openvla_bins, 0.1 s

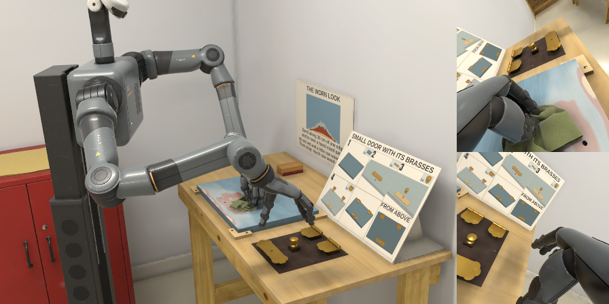R 147 175 1335, 5 94 33, 98 -12 18, 96, tips 17 -13 122, 29 106 123, 6 107 125, -18 107 121. L 79 176 1789, 0 96 28, -67 -21 71, 0, tips 16 -44 120, 25 -59 125, 6 -57 125, -13 -50 121. Camera 803, -5 -94 -33

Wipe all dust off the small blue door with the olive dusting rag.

128 127 129 128 128 128 255 128 128 128 128 128 128 128 128 128 128 128 128 118 121 151 128 128 128 0 128 128 128 128 128 128 128 128 128 128 128 128
